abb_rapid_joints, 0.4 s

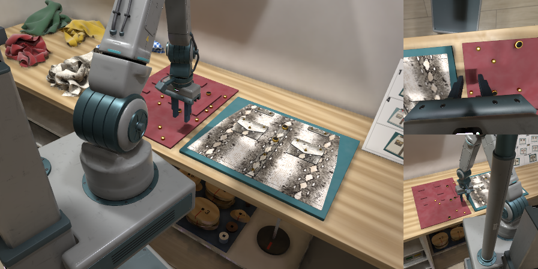R joints -21 32 6 130 -11 18 25, 397 165 77, 0 0 -100, -19 98 0, 34. Torso joints 521. Base. Camera -211 -485 712, 58 53 -62, 70 -72 4
MoveAbsJ [-20.7,32.3,6.1,130.4,-10.7,17.6,25.0], vmax, fine, tool0;
g_MoveTo 33.9;
Set_torso [521.2];
Set_base [0.0,0.0,0.0];

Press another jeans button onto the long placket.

MoveAbsJ [-37.9,32.9,4.2,131.1,-7.5,16.1,37.5], vmax, fine, tool0;
Set_base [-0.1,0.0,0.0];
